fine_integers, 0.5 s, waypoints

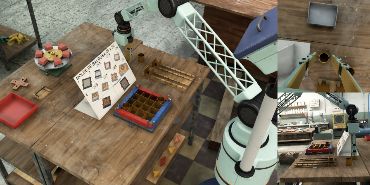R 965 -280 62, 0 0 -100, 0 -100 0, 70. Base. Camera -54 1171 1403, 39 -62 -68, -85 -53 0
96457,-28022,6243,-31400,58,-40,6969,0,0,0

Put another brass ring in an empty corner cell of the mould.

96489,-28035,6316,-31388,65,-74,3365,-2,-8,-3
